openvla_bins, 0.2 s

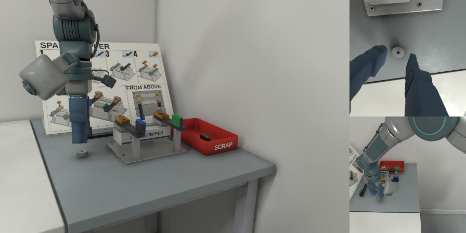R -219 49 652, -1 99 15, 16 15 -98, 38. Base. Camera 280, 3 -96 -26

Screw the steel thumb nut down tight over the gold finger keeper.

127 143 133 128 128 128 100 128 128 128
